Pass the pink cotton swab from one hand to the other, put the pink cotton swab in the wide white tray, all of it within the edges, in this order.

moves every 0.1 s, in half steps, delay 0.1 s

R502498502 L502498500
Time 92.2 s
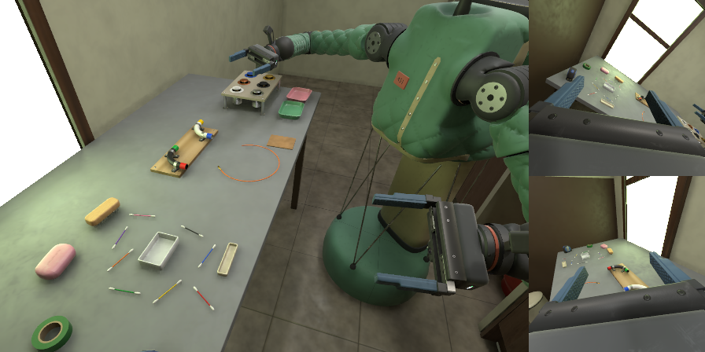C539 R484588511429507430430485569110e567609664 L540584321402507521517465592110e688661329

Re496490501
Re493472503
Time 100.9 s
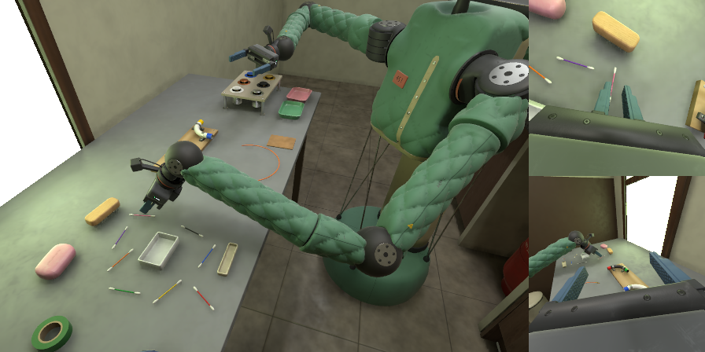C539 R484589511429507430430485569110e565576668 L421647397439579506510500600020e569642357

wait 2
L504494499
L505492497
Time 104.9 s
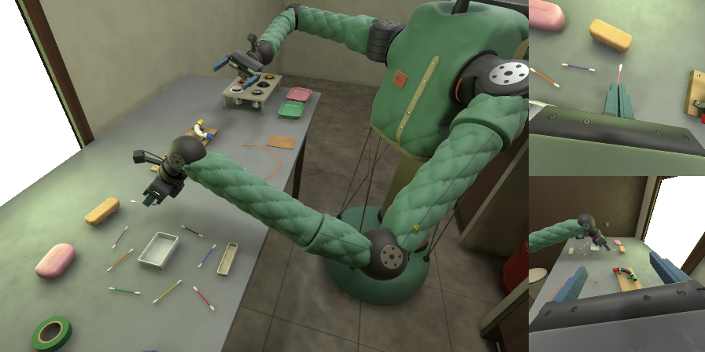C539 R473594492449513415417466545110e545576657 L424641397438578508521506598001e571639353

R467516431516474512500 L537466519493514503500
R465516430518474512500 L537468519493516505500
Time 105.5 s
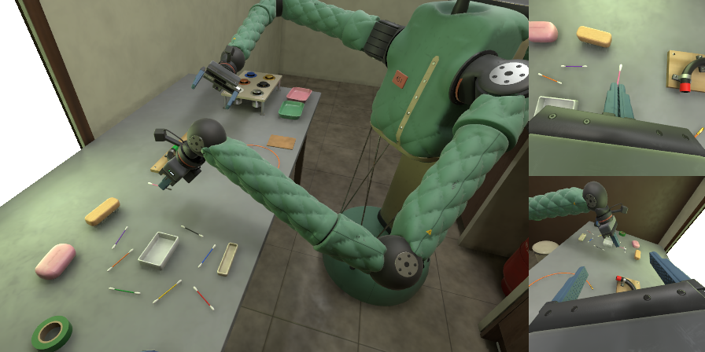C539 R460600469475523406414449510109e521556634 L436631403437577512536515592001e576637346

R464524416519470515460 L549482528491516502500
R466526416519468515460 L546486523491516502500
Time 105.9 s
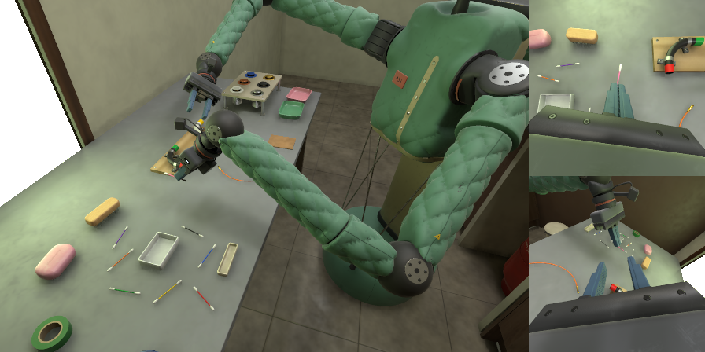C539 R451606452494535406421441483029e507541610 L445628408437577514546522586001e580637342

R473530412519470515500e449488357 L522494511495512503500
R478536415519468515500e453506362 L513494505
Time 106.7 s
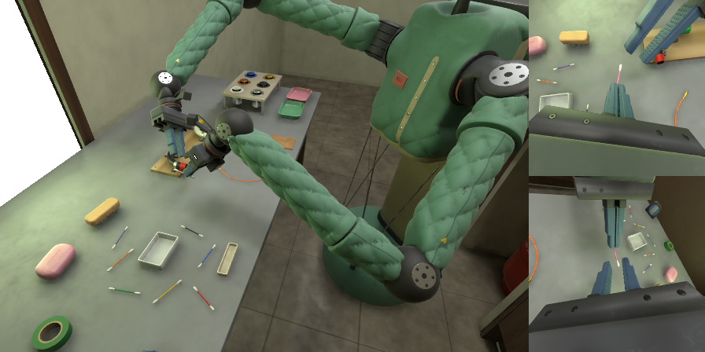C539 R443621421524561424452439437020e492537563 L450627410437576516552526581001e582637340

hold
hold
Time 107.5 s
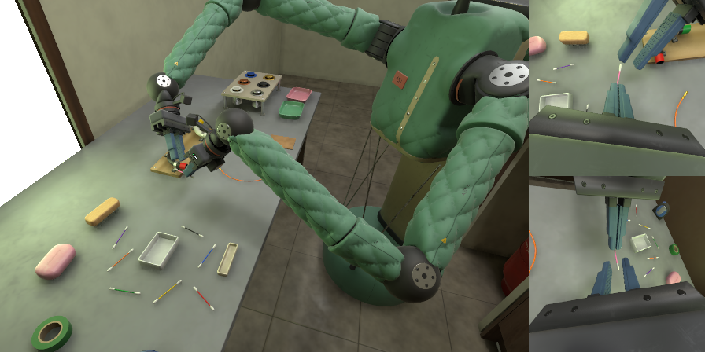C539 R443623419525563427456440433020e492538560 L450628411437576517552525581001e582637340

L502496500
hold
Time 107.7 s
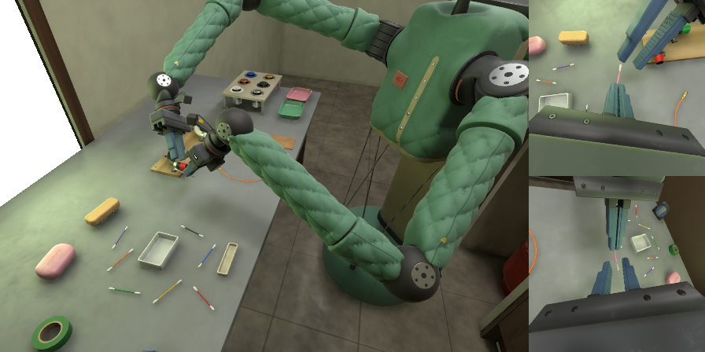C539 R444622419525563427456440433020e492538560 L450627411437576516552526581001e582637341

R502498500
R504506493
R508518483500498502500
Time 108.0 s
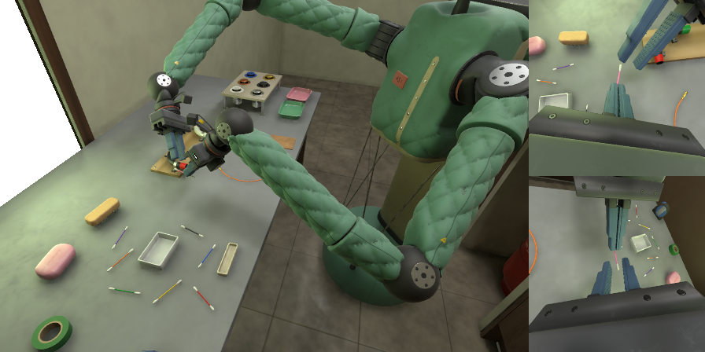C539 R444622419525563427456440433020e492538560 L450627411437576516552525581001e582637341

R511522478
R509518479
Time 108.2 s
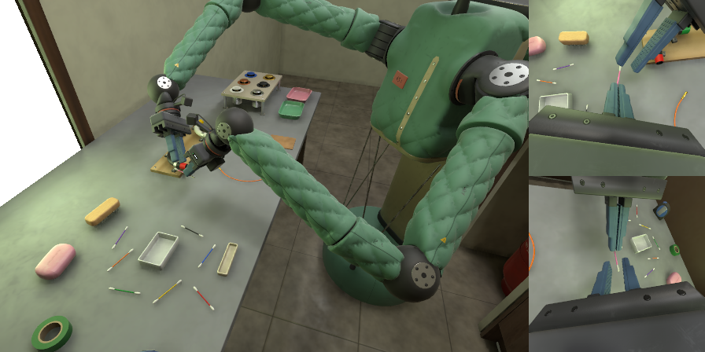C539 R444624417526563427457440433020e491540558 L450627411437576516552526581001e582637341

R508510483
R507506489 L502496502
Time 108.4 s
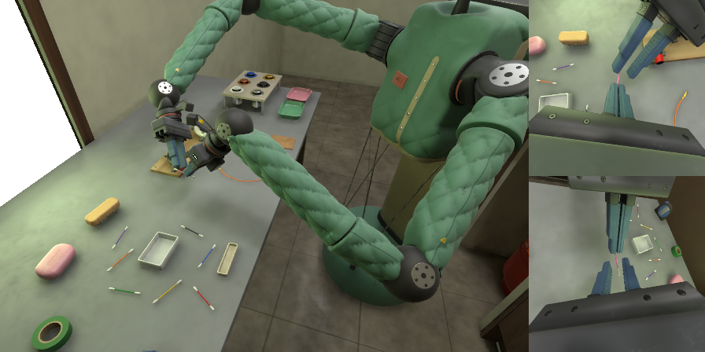C539 R445627415526564427457440432020e491541557 L450628411437576516552525581001e582637341

R505502495
hold
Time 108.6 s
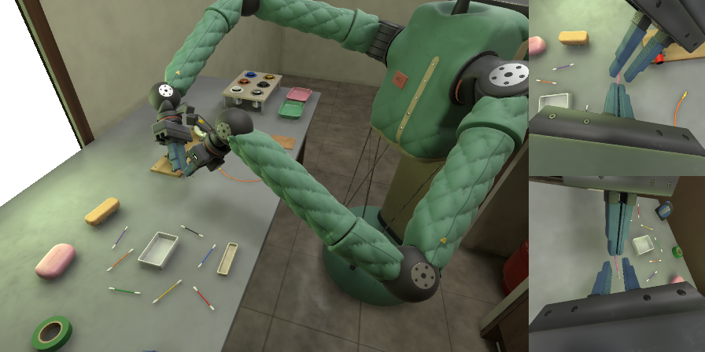C539 R445628414526564427457440432020e490542556 L450627411437576516552525581001e581637341

hold
R502496502500500500480
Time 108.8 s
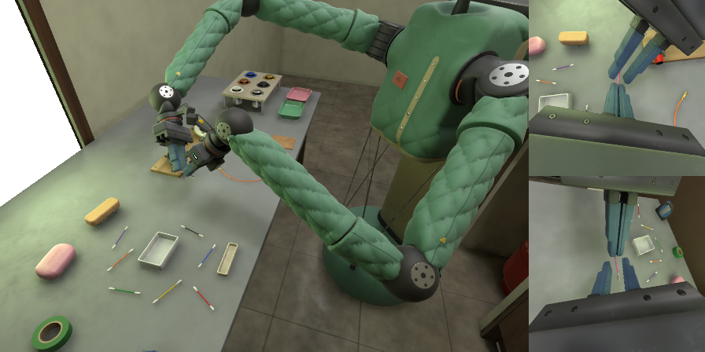C539 R446628413526564427457440432020e490542555 L450627411437576516552525581001e581637341

hold
hold
R502496500
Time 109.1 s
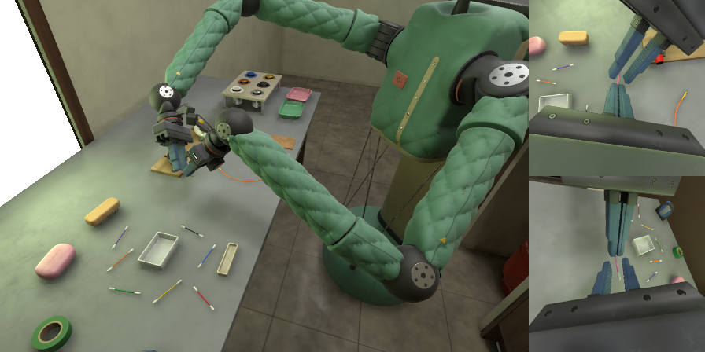C539 R446628414526564427457440432012e490542555 L450627411437576516552525581001e581637341

hold
hold
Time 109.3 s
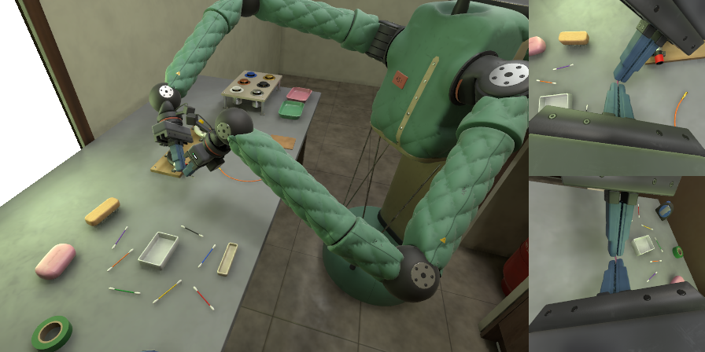C539 R446628414526564427457440432001e490542555 L450627411437576516552526581001e581637341

L502498500500500500521
hold
hold
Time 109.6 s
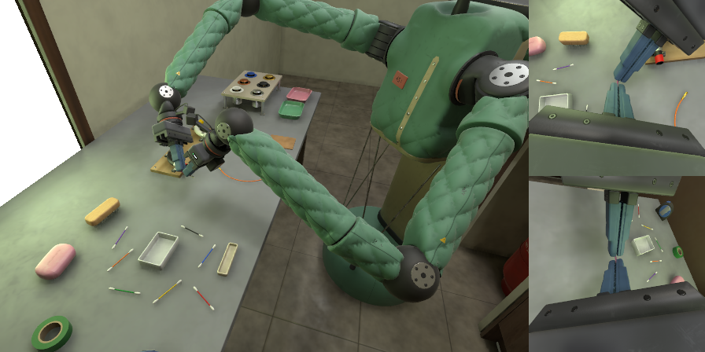C539 R446628414526564427457440432001e490542555 L450627411437576516552526581002e581637341

hold
hold
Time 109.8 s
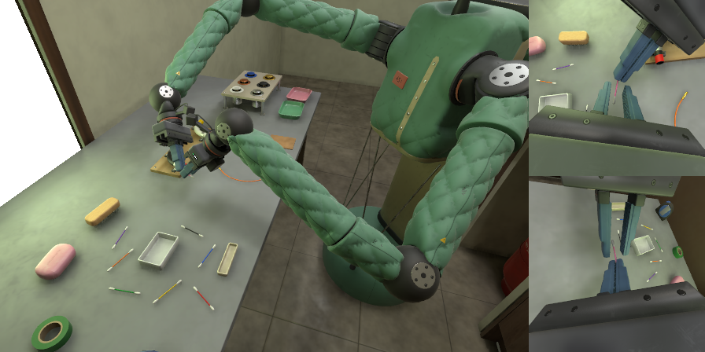C539 R446628414526564427457440432001e490542555 L450628411437576516552525581022e581637341

hold
L507490497500498500500
L520476492500492498500
R501496496500502498500 L535464479501486496540
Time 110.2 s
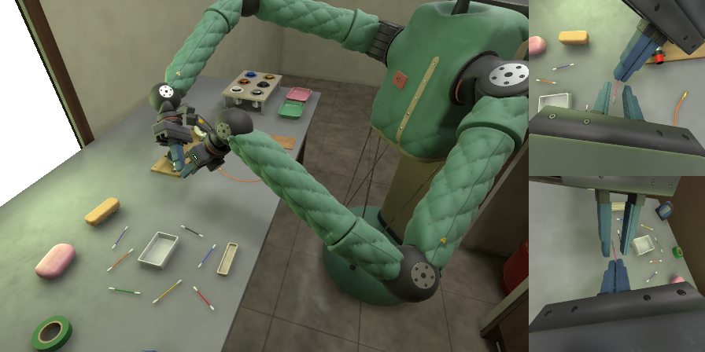C539 R445628414526564427457440432001e490542555 L450627411437576516552525582022e582637340

R500496484504510493500 L550456460503482497540
R497496467507520489500e498496444 L559456440503480497540
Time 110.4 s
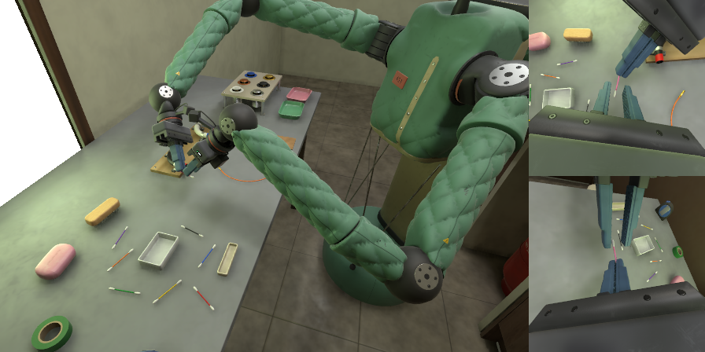C539 R445628413526563427457440433001e490542555 L453624408437577513548524584022e583636339

R497494448509526486500e502488427 L562462424503480495540
R498494438510528482500e504490413 L560472417503480495540
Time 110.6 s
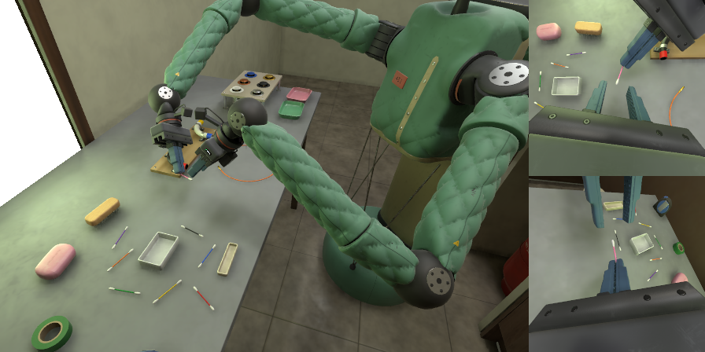C539 R445628410524564427450444434001e491540551 L459619402437577509542523588047e587634334

R495496433511532480500e504494409 L557478412503478495540
R492498435512532482500e503508416 L553482412503478495524
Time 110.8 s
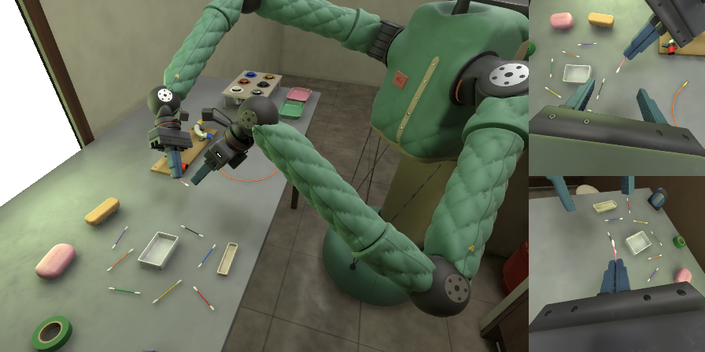C539 R444628404521565427440450438001e491537544 L465617394438579506536521591086e592633330

R491500439512530482500e502518418 L550486415501478494500
R493504441510530482500e504522421 L547490418501478494500
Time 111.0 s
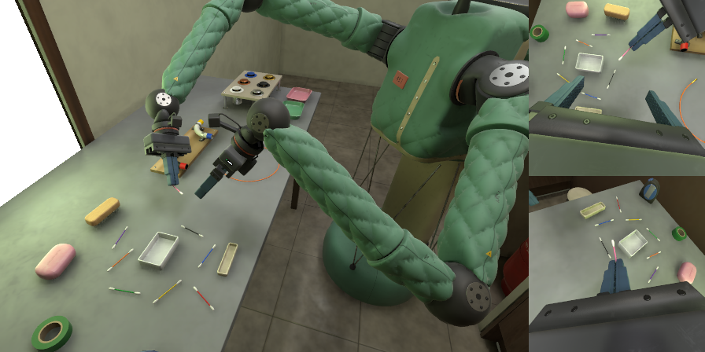C539 R443628396517567428429457444001e492535536 L471615384439580502528519594110e598632325

R491504439510532482500e507522417 L542490425503478495500
R493508441510532482500e506528419 L532494442503480495500
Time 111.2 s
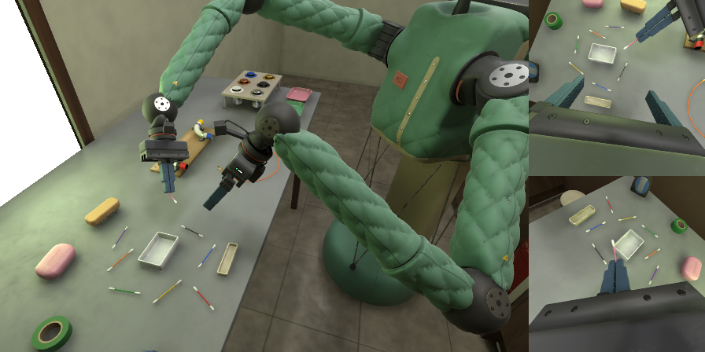C539 R442628390514569429421465450001e493535529 L476614374441581498521518596110e603630321

R493510441510532482500e506536419 L524496458501484494500
R493516443510532482500e507542417 L516496473501488496500
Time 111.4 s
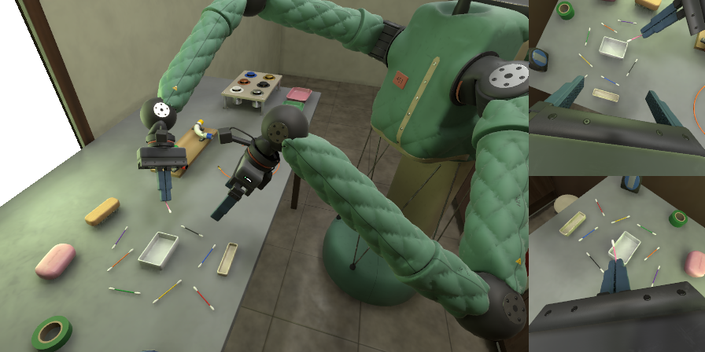C539 R441629383511571430413472458001e494536522 L479614368443582495514516598110e607629319

R492524445510530482500e509548416 L507498489
R492530453510530482500e510550420 L502496498
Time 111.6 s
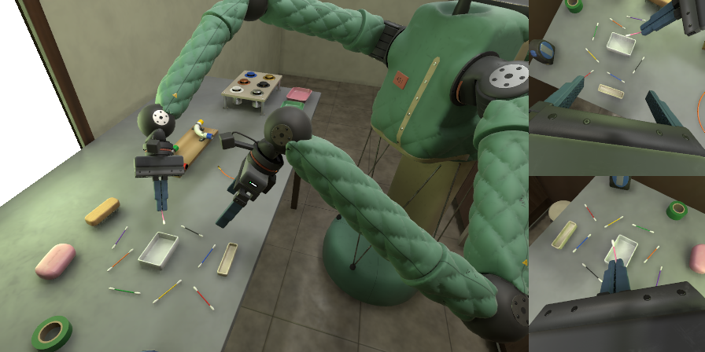C539 R440632376508573432407480468001e494538515 L481614364444583493510515598110e609629318

R496536464510532482500e508552430
R495534478510530484500e506550446
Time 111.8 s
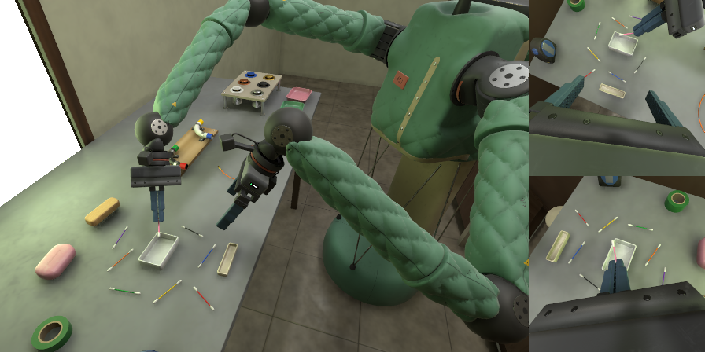C539 R439635371506575434403488477001e496541508 L481614363445583492510515598110e609629318

R498528491507524487500e503546462
R500520498506516491500e500546473
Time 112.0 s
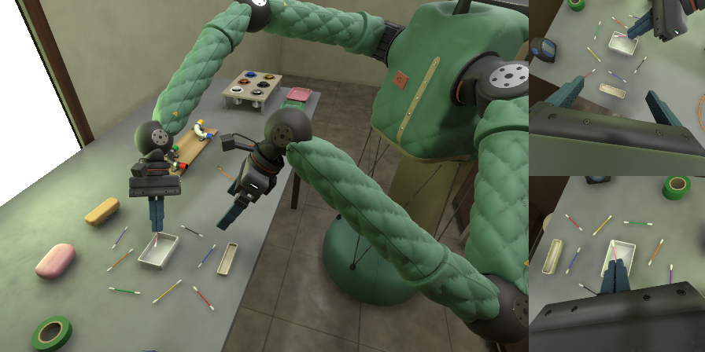C539 R438639368504577437401495488001e496543504 L481614363445583492510515598110e609629318

R500508500503508495500e500542484
R500500502500504498500e497538487
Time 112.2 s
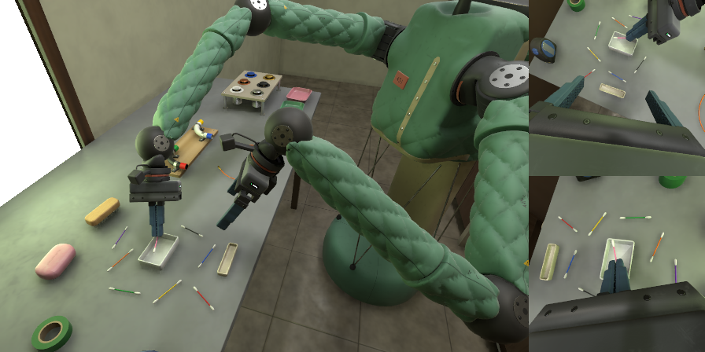C539 R438642367503579438400499494001e496545502 L481614364445583492510516598110e609629318

R502498502e497532485
Re499530487
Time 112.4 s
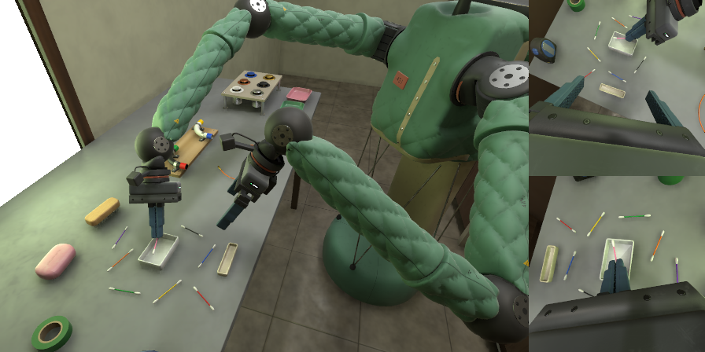C539 R438642367503579438400500496001e496546502 L481614364445583492510516598110e609629318

hold
hold
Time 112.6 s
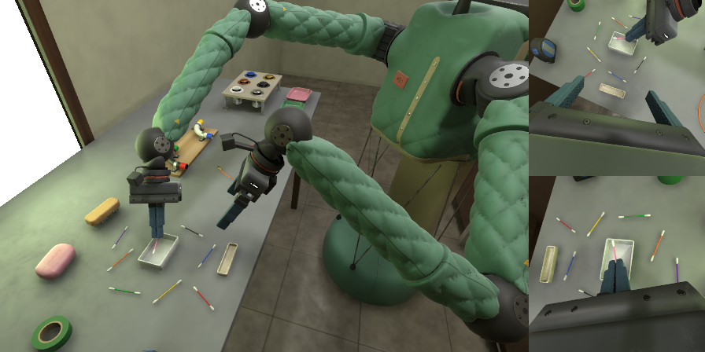C539 R438642367502579438400500496001e496546503 L481614364445583492510516598110e609629318

R508506500
R513518497
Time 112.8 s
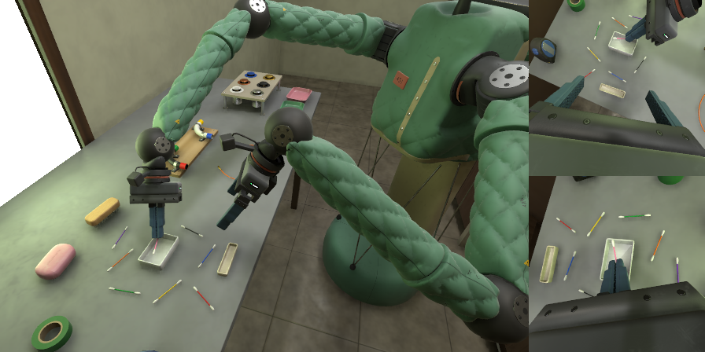C539 R438643367502579438400500496001e496547503 L481614364445583492510516598110e609629318

R511526496
R504524501
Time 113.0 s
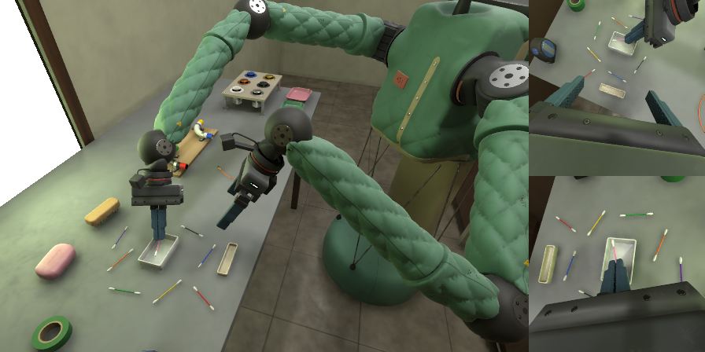C539 R439645367502579438400500496001e496548502 L481614364445583492510516598110e609629318

R502520502
R502514502
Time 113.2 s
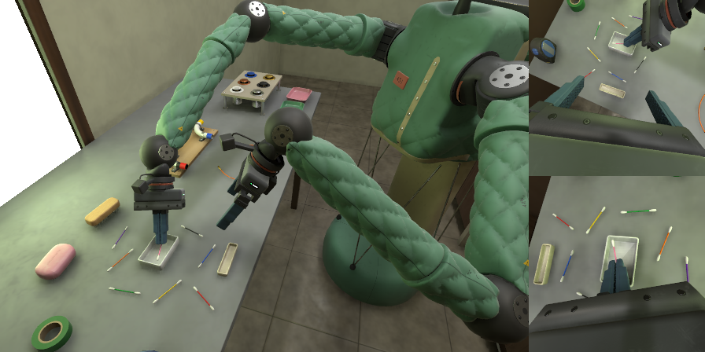C539 R439648366503579438400500496001e495550502 L481614364445583492510515598110e609629318

R503508503
R502502502500500500511
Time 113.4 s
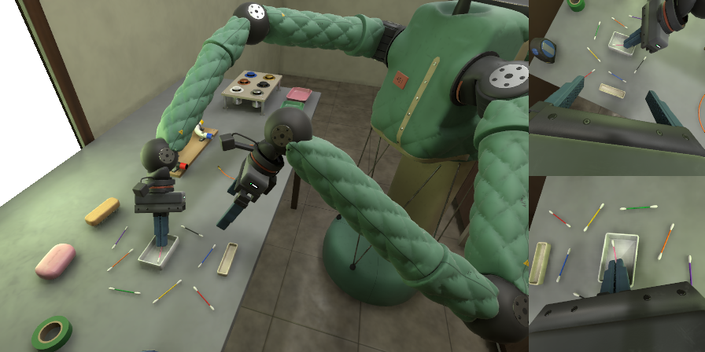C539 R439650366503579438400500496001e495551501 L481614364445583492510516598110e609629318

hold
hold
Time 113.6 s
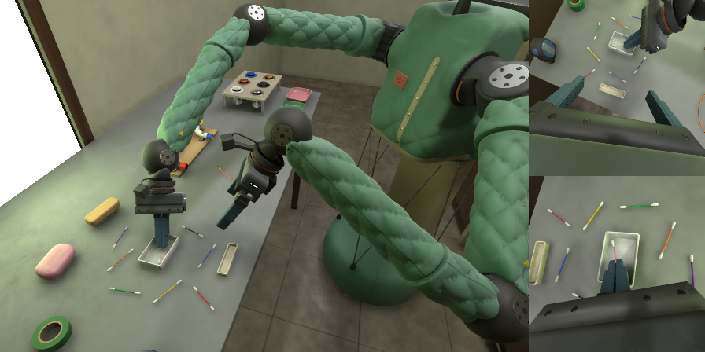C539 R439651366503579438400500496001e495552501 L481614364445583492510516598110e609629318

hold
hold
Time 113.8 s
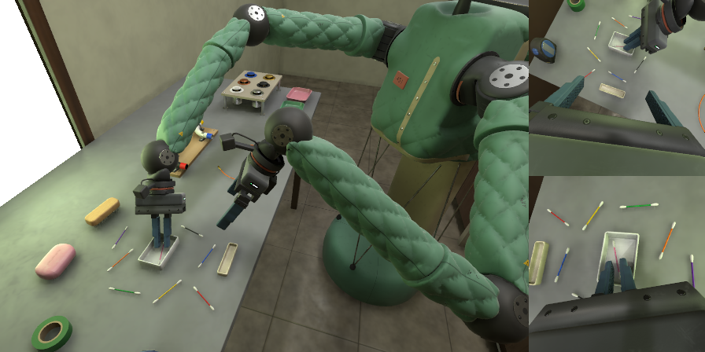C539 R439651366503579438400500496012e495552501 L481614364445583492510516598110e609629318

hold
R503484503
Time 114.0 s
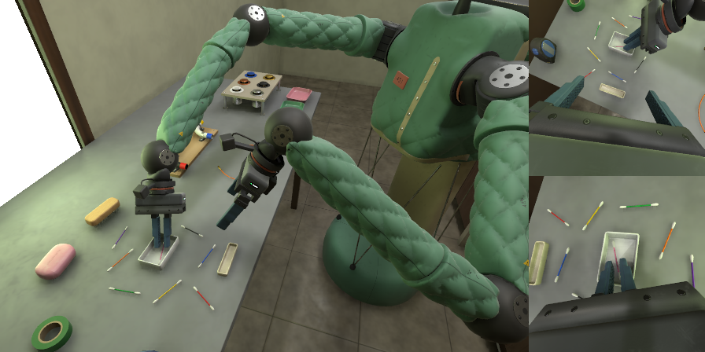C539 R439651366503579438400500496012e495552501 L481614364445583492510516598110e609629318

R503468505
R503448507500500502500
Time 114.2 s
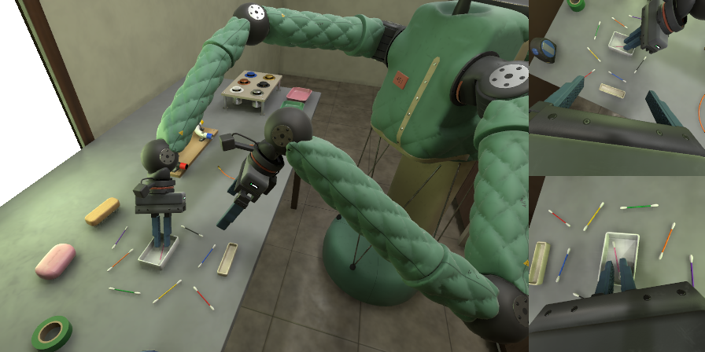C539 R440649366503579438400500496012e495551501 L481614364445583492510515598110e609629318

R506436512500500502540
R510420519500500500540e506464508
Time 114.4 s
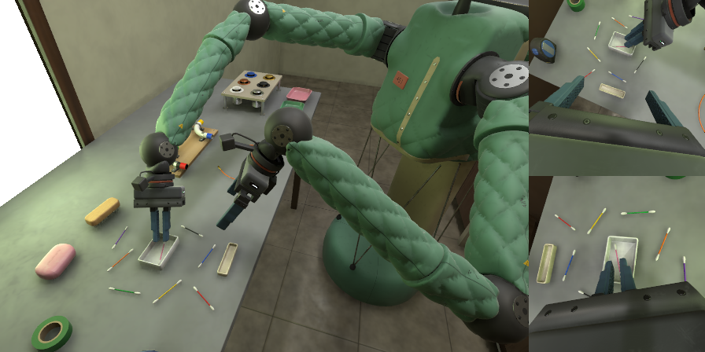C539 R440644367502579438400499496012e495548503 L481614364445583492510515598110e609629318

R514412530500500500540e507452516
R517412543500498500540
